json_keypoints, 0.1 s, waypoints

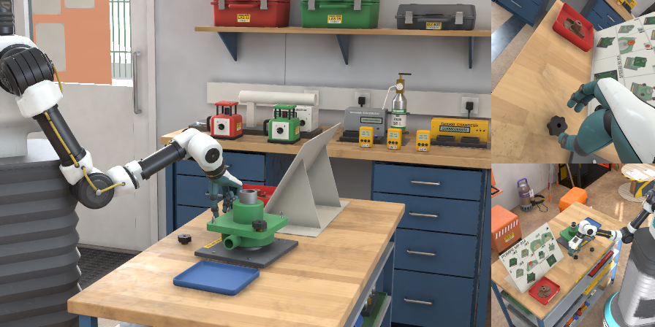R 528 -187 60, 0 0 -100, 86 50 0, 43, tips 15 18 124, 24 76 125, 6 76 125, -10 40 66, -21 39 59. Base. Camera -395 -1956 615, 48 85 -20, 87 -49 1
{"arm": {"points": [528.2, -186.4, 179.6, 501.3, -202.4, 59.6, 555.3, -171.0, 59.6], "thumb": [15.1, 18.2, 124.4], "index": [23.5, 75.6, 125.3], "middle": [6.3, 75.8, 125.0], "ring": [-10.0, 40.1, 66.2], "little": [-20.9, 38.9, 59.3]}, "base": [0.0, 0.0, 0.000]}

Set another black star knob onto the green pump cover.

{"arm": {"points": [524.2, -186.0, 160.4, 497.2, -202.0, 40.4, 551.4, -170.5, 40.4], "thumb": [15.2, 17.9, 124.4], "index": [23.5, 75.7, 125.3], "ring": [-10.1, 40.2, 64.8], "little": [-21.3, 38.9, 59.8]}, "base": [0.0, 0.0, -0.001]}
